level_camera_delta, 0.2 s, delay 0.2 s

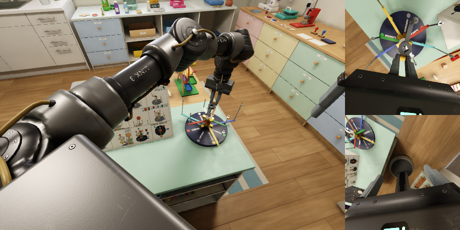R 327 211 167, 0 100 0, 81 0 -59, 110. L 198 500 535, -5 100 -7, -86 0 51, 15. Base. Head 36 48. Camera 683, 0 74 67, 100 0 0

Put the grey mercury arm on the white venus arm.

R500500500 L500509499500500500492 B500500500
